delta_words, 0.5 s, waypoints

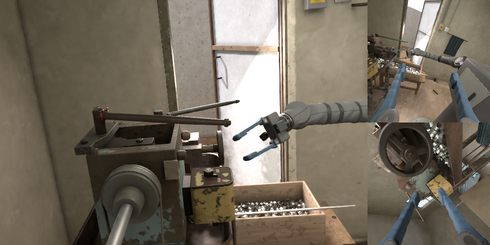R 147 399 1027, -82 17 -55, 39 87 -30, 52. L 389 179 592, 13 17 98, 98 -18 -10, 124. Camera 1450, -3 28 96, 100 9 0

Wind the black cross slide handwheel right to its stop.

R left 4 down 21 away 63 tipnear 59 cw 25 tipright 8 open 69 L right 0 tipaway 0
